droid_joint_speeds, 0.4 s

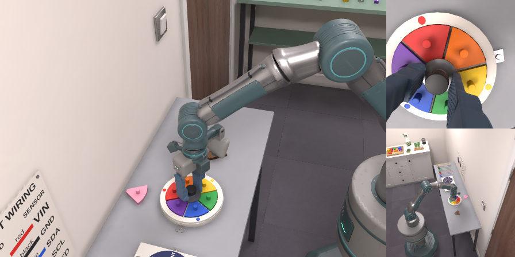R joints -9 36 90 0 54 -132, 624 97 44, 0 0 -100, -63 -77 0, 39. Torso joints 51. Camera 466 822 910, 16 -74 -65, -98 -18 -4

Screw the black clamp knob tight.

[0.01, 0.04, -0.07, 0.01, 0.04, -1.07, 0.57, 0.000]
